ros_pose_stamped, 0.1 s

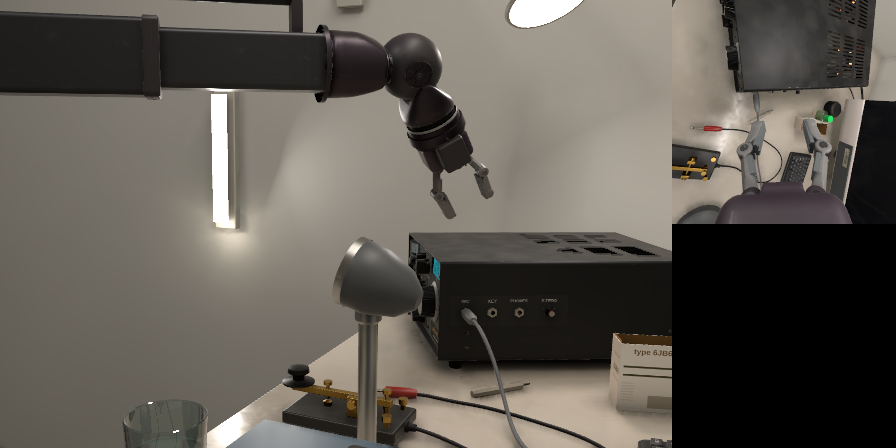R 106 889 243, -22 54 -81, 25 84 49, 42. Camera 868 435 332, -93 34 -14, 34 94 1
pose: {position: {x: 0.1065, y: 0.8890, z: 0.2430}, orientation: {x: -0.092, y: -0.948, z: -0.270, w: 0.141}}
gripper: {position: 0.0418}

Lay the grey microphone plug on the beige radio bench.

pose: {position: {x: 0.1073, y: 0.8888, z: 0.2163}, orientation: {x: -0.092, y: -0.945, z: -0.278, w: 0.145}}
